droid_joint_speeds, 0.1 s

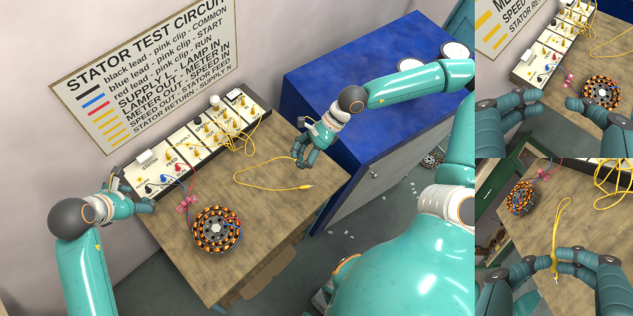R joints 141 99 -115 127 -54 42 -89, 438 -168 101, 16 61 -78, 65 -66 -38, 3, tips 0 -11 129, 12 9 131, -12 10 130. L joints 115 71 -61 73 -68 84 -125, 637 214 216, 23 -46 -86, -92 -39 -4, 29, tips 0 24 130, 12 -23 131, -12 -22 131. Torso joints 386. Base. Camera 253 241 942, 34 -32 -88, -73 -68 -3

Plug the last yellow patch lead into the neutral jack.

[-0.47, 0.05, 0.12, 0.04, 0.49, -1.18, -0.56, 1.00, 0.000, 0.000, 0.000, 0.000, 0.000, 0.000, 0.000, 0.000, 0.000, 0.00, 0.00, 0.00, 0.00, 0.00, 0.00, 0.00, 0.77, 0.000, 0.000, 0.000, 0.000, 0.000, 0.000, 0.000, 0.000, 0.000, 0.000, 0.000, 0.000, 0.00]
